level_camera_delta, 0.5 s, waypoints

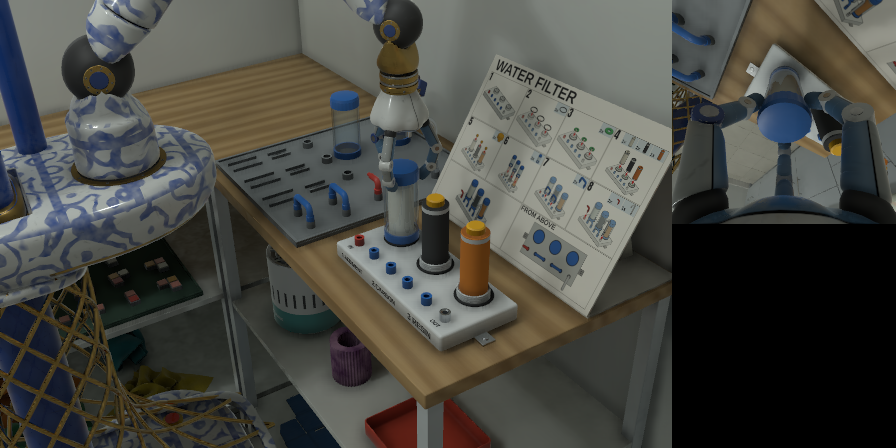R 69 627 1179, 0 100 0, 57 0 -82, 54, tips 0 -33 146, 30 16 146, -31 19 146. Base. Camera 782, -3 52 85, 100 6 0

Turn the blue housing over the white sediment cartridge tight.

R499502497499624500485t500510497i484497496m511490496 B500500500
